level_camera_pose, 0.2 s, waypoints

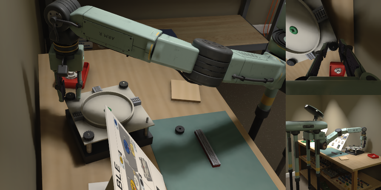R -166 597 727, 0 100 0, -100 0 -4, 33. Base. Camera 703, 5 63 78, 100 -7 0
R459649432500600500400500496033 B500500500

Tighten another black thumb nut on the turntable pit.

R459649432500600500413500450034 B500499500
